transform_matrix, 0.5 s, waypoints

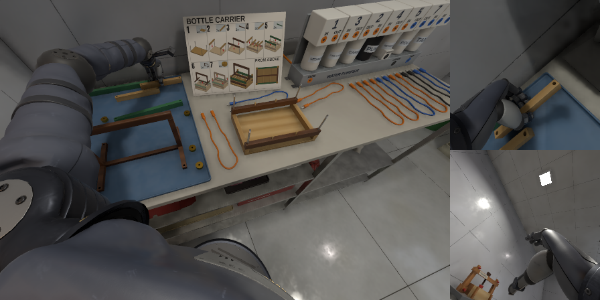R 418 18 787, 98 20 -2, 1 6 100, 96, tips 15 -12 123, 21 106 124, 4 106 125, -13 107 122, -28 104 102. L 666 614 32, 0 0 -100, -80 -60 0, 13, tips 16 -30 125, 21 -59 126, 4 -57 125, -12 -54 122, -27 -55 110. Base. Head 25 55. Camera 116 31 523, 52 24 -82, 42 -91 0
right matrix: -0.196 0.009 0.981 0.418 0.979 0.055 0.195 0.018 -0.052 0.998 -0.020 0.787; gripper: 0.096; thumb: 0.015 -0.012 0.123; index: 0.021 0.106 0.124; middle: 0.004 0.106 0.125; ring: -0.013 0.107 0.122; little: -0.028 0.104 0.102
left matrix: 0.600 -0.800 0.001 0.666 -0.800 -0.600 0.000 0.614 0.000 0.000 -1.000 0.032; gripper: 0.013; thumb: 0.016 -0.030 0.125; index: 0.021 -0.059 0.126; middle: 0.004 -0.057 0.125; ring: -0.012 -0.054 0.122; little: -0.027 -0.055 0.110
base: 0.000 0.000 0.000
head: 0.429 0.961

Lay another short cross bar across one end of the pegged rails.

right matrix: -0.196 0.009 0.981 0.418 0.979 0.055 0.195 0.017 -0.052 0.998 -0.019 0.787
left matrix: 0.165 -0.986 -0.004 0.571 -0.986 -0.165 0.002 0.515 -0.002 0.003 -1.000 0.138; gripper: 0.000; thumb: 0.016 -0.037 0.123; index: 0.021 -0.055 0.125; middle: 0.004 -0.056 0.125; ring: -0.012 -0.052 0.121; little: -0.027 -0.055 0.109
head: 0.431 0.959
